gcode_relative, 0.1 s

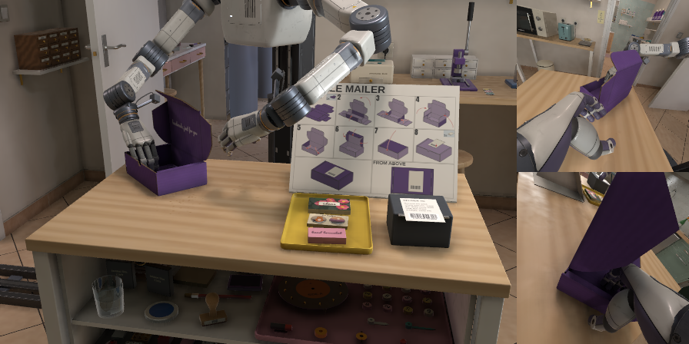R 545 31 16, -8 1 -100, 19 98 -1, 59, tips 15 8 124, 21 84 125, 5 80 123, -13 88 121, -27 88 109. L 452 339 138, -46 -56 -68, -78 63 0, 47, tips 15 -16 124, 21 -78 125, 4 -78 125, -12 -79 122, -27 -80 109. Base. Camera 1350 1331 541, -65 -68 -34, -72 70 -1

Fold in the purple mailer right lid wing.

T1 G91 G1 X0.0 Y0.0 Z0.0 A0.0 B0.0 C0.0 S72.8
T1 M100 (index) 0.0 1.2 0.3
T2 G91 G1 X-0.4 Y-0.4 Z0.3 A0.0 B0.0 C0.0 S46.7
